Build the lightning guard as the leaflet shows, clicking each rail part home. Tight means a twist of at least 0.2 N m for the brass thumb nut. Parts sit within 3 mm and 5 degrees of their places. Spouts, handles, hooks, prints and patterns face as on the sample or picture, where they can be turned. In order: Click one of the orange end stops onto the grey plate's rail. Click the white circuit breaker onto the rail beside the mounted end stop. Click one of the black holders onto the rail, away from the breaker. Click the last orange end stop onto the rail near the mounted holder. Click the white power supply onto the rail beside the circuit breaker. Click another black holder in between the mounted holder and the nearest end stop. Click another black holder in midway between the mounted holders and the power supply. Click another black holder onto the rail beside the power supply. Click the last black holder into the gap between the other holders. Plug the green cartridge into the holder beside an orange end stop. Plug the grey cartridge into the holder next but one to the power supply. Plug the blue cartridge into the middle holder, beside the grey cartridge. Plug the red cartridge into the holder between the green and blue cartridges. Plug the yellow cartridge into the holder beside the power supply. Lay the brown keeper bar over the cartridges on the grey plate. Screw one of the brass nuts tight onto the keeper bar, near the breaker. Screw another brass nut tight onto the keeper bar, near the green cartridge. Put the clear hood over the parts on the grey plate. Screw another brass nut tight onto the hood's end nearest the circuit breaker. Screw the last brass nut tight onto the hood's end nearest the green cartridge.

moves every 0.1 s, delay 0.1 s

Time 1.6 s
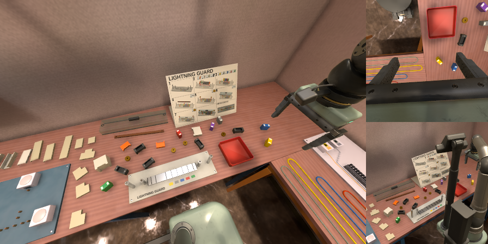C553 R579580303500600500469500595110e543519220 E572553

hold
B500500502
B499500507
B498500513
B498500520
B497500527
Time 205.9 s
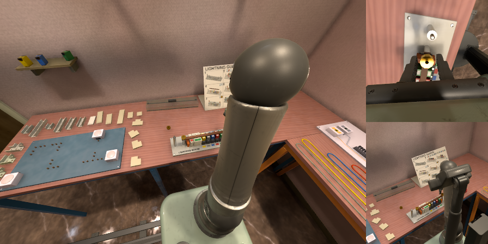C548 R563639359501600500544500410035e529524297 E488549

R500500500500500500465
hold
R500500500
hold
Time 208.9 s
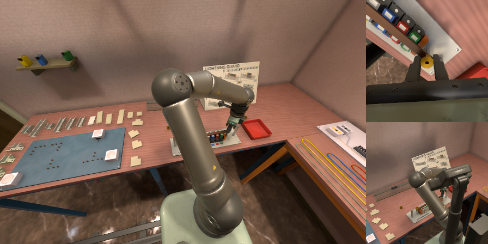C548 R563639360500600500559500581023e489546320 E488549

R501500499500554499500e482529517
R501500499500552499500
R501499499500546500500
R501499499500537500500e491520510
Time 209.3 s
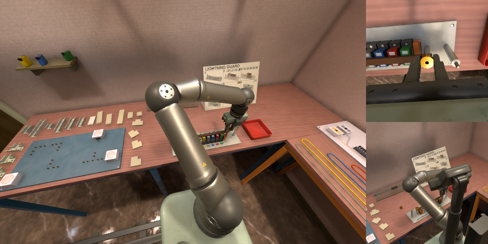C548 R563639359500600500599500513023e482558327 E488549

R501499499499526499500
R500499499499517499512
R500499499500508500500
hold
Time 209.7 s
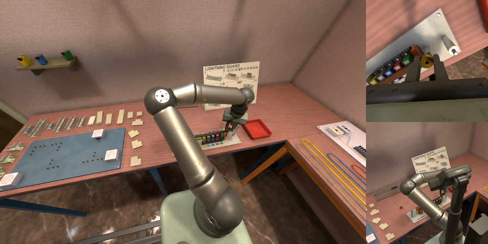C548 R563639360500600500596500470025e479565330 E488549

hold
R500501500
hold
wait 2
R500500500500478500500
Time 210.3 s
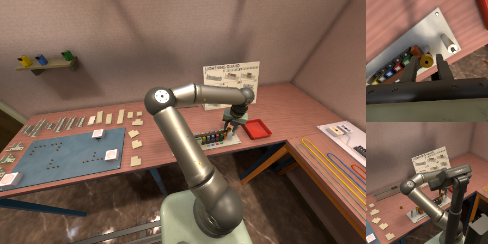C548 R563639359500600500595500469035e479565330 E488549

R500500500500455500500
R500499500500447500500e511475486
R500500500500446500500
R500500500500446500500
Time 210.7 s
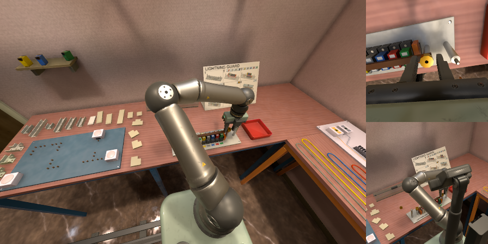C548 R563639359500600500598500522035e482557326 E488549

R500499500500447500500
R500500500500447500500e517477485
R500500500500446500500
R500500500499446500500
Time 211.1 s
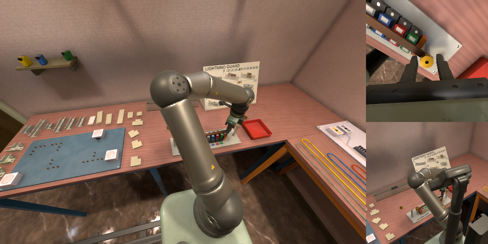C548 R563639359500600500551500586035e490545319 E488549

R500499500500446500500
R500500500500446500500
R500500499500447500500e523483485
R500500500500447500500
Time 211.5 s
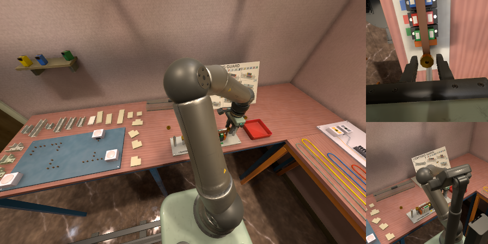C548 R563639359500600500481500598035e501535311 E488549

R500500500500447500500
R501499500500446500500
R500500501500446500500e520491489
R500500500500447500500
